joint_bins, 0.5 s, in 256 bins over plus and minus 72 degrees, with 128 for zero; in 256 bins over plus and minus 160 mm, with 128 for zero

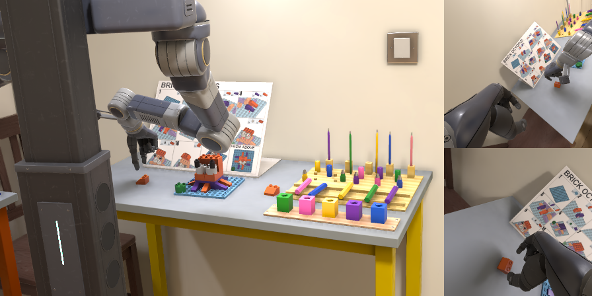R joints -4 41 -71 86 4 -88 72, 445 95 67, 0 0 -100, 100 4 0, 27, tips 15 18 124, 15 76 125, 6 44 74, -10 40 66, -21 39 60. L joints 82 70 -54 111 90 -93 -13, 401 321 312, 0 0 -100, -82 57 -1, 12, tips 15 -28 124, 16 -67 126, 6 -43 74, -10 -40 66, -21 -39 59. Torso joints 602. Base. Camera -1179 -675 600, 92 29 -27, 28 -96 -7

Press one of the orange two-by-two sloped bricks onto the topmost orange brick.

128 127 127 126 127 131 128 74 128 128 128 128 128 128 128 128 128 128 128 128 128 128 128 128 128 128 128 128 128 128 33 128 128 128 128 128 128 128 128 128 128 128 128 128 128 128 128 128 128 128
